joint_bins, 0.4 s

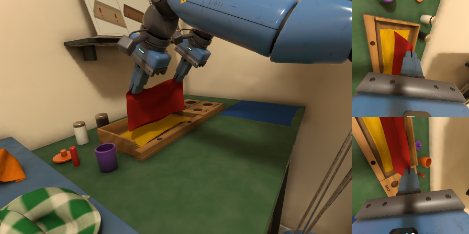R joints -35 11 99 -20 -80 123, 552 25 171, 59 0 -81, 81 1 59, 2. L joints -1 -1 113 -1 -77 -89, 551 213 170, 59 0 -81, 81 0 59, 2. Torso joints 741. Base. Camera 170 531 249, 59 -74 -33, -79 -61 -6

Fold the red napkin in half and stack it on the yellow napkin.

137 141 100 123 158 129 1 129 143 99 129 157 127 2 128 128 128 128
